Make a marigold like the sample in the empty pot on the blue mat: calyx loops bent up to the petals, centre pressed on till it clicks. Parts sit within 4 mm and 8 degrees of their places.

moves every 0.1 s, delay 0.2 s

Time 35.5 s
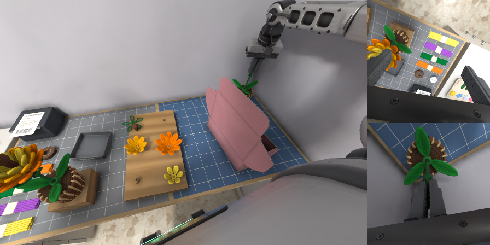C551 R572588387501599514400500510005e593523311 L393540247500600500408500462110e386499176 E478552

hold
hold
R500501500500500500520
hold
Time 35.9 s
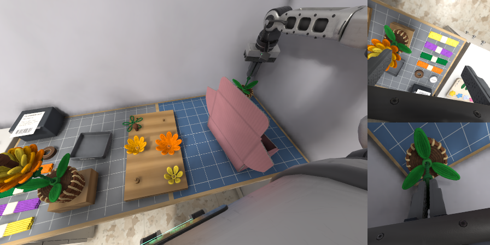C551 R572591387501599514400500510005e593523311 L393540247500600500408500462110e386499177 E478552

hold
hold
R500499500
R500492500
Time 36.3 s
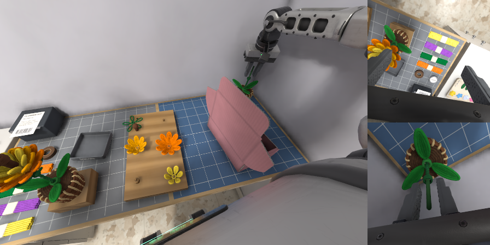C551 R572591387501599514400500510025e593523311 L393540247500600500407500462110e386499176 E478552

R500482500
R500470499
R497464499
R487470495499499500500e499487498
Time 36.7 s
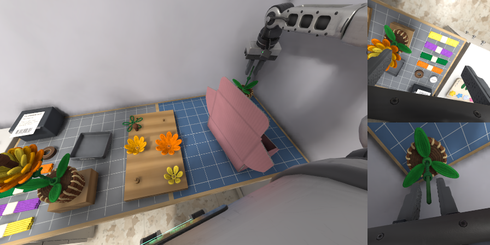C551 R572586387501599514400500510025e594521310 L393540247500600500408500462110e386499176 E478552

R474481491499497500500e497488500
R461491486499495500500
R452498483498494499500
R449502482498493499500
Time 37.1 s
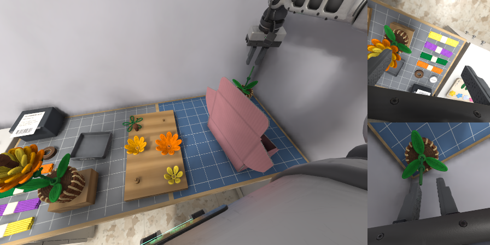C551 R565575384501599514400500507025e593517310 L393540247500600500408500462110e386499176 E478552

R448504481498493500500
R449507481498494500500
R449509482498494500500e478494512
R449511482498493500500
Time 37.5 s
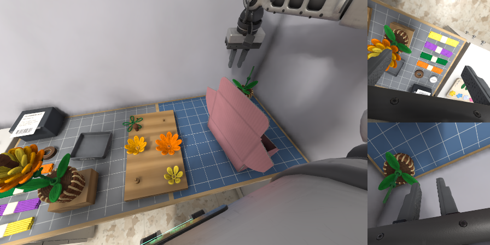C551 R543576376501599511400501497025e587516315 L393540247500600500407500462110e386499176 E478552

R449513482498493500500
R450515482498494500500
R450515482499494501500
R450515482499493501500
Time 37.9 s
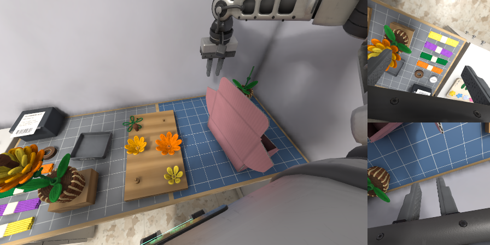C551 R523580369501600509401502488025e578515319 L393540247500600500408500462110e386499176 E478552

R450515482498493500500
R451515483498494500500e460503509
R451515482498494500500
R451514482499494500500
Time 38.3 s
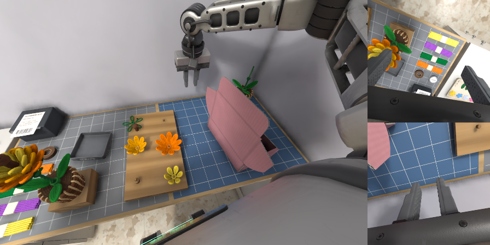C551 R502587361500600506402501479025e564517324 L393540247500600500408500462110e386499176 E478552

R451515482499494500500
R450515483499493500500
R450515482498493500500
R451515482498494500500
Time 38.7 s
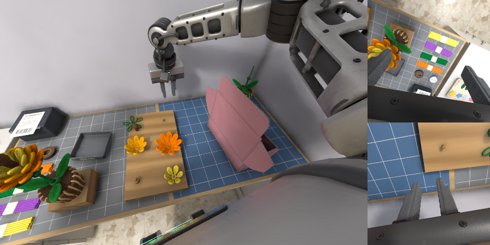C551 R480593354500600504405501470025e545519326 L393540247500600500408500462110e386499176 E478552

R451515482499494500500
R452515483499494500500
R455514484499494500500
R465510488499495500500
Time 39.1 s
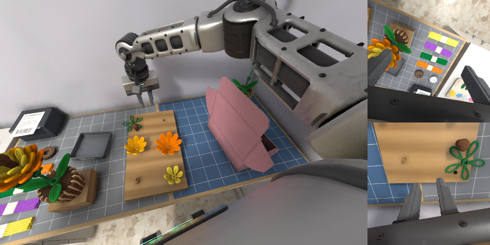C551 R456600345500600501408501460025e520528321 L393540247500600500408500462110e386499176 E478552

R477506492
R490503496500499501500
R497501499
hold
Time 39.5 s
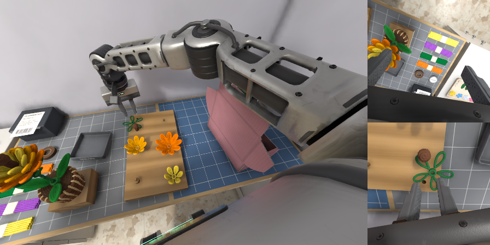C551 R444604340501600499411500455025e509533316 L393540247500600500408500462110e386499176 E478552

hold
R500507501
R500515501
R500524501
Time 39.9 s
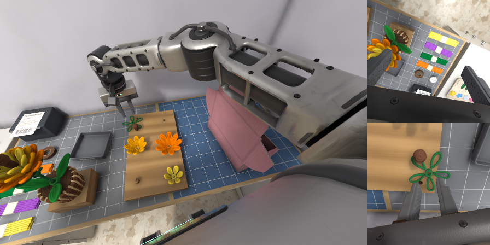C551 R443605340500600500411500454025e508533315 L393540247500600500408500462110e386499176 E478552

R500528501501500500495
R500525501
R500518500500500500500
R500509501
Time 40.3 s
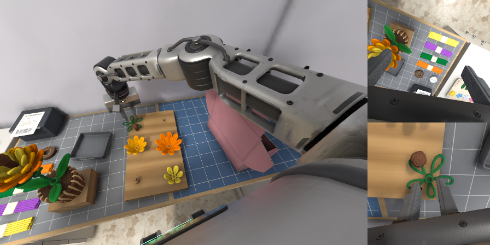C551 R443615340500600500411500454020e506540313 L393540247500600500408500462110e386499176 E478552

R500503500
hold
R500500500500500500495
hold
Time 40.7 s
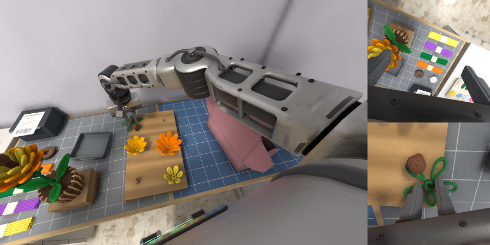C551 R443618341500600500411500454020e505542312 L393540247500600500408500462110e386499176 E478552

R500500500500500500495
hold
R500499500500500500495
R502494502500500500504
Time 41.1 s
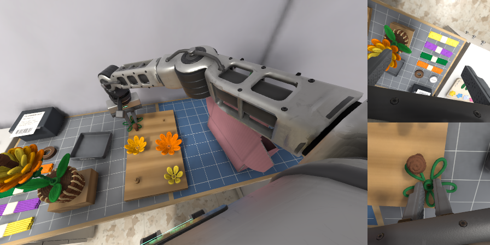C551 R443618341500600500411500454015e505542312 L393540247500600500408500462110e386499176 E478552

R504487504
R504477504
R505471504
R512469506500502500500e516476512
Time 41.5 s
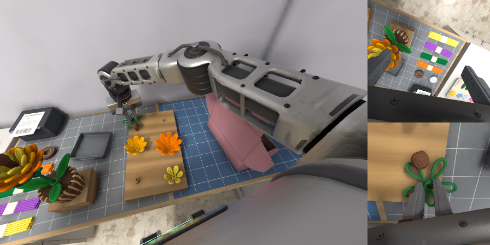C551 R444615342500600500411500454015e507540314 L393540247500600500408500462110e386499176 E478552

R523471510500504500500e526474516
R536476516499505500500
R546483520499507500500
R550486521500508500500
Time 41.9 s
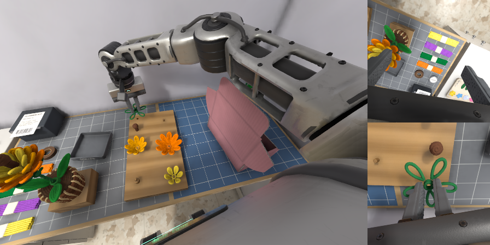C551 R451602345500600501409500458015e514530319 L393540247500600500408500462110e386499176 E478552

R551486521500509499500
R551486520499509499500
R551486520499509499500
R552486519500509500500
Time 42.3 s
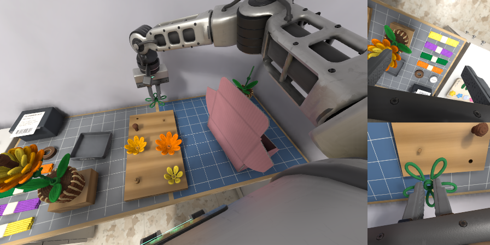C551 R475595355500600500404500471015e539523326 L393540247500600500408500462110e386499176 E478552

R552486518500509500500e542489498
R552486517500508500500e539489496
R551486516500508499500
R552487516500508499500
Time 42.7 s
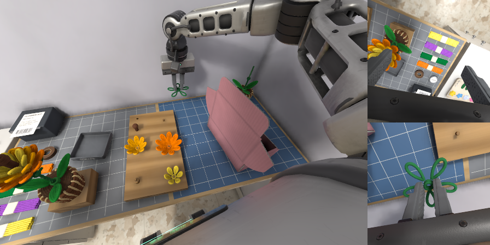C551 R497589363499600500401499484015e557518325 L393540247500600500408500462110e386499176 E478552

R553486516500507500500
R553486515500506500500
R552486515500506499500
R552486516500506499500
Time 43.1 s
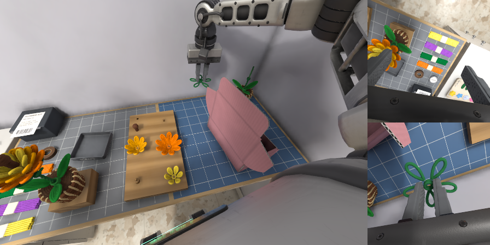C551 R520583370500600500400500494015e573517321 L393540247500600500408500462110e385499176 E478552

R552487516500506500500
R551487516500506500500e518497490
R548488515500507500500e513495492
R537490512500506500500e509497494
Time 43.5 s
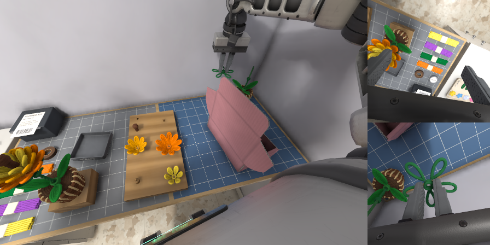C551 R540578375500600500400500502015e581517318 L393540247500600500407500462110e385499176 E478552

R524494508500504499500e505501497
R511497504500502499500
R503499501
R500500500
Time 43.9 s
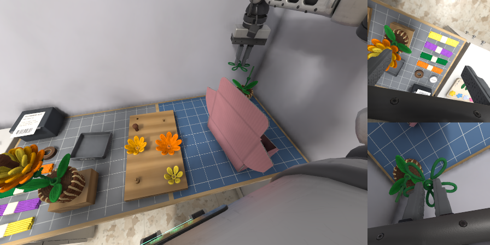C551 R554574380500600500400500510015e585516315 L393540247500600500408500462110e385499176 E478552

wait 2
R504501502
R511501504
R519502506
R526503508
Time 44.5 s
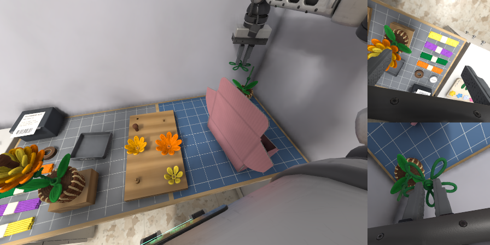C551 R556574381500600500400500510015e586517315 L393540247500600500408500462110e386499176 E478552

R529503509
R529503509
R522502507
R514502504
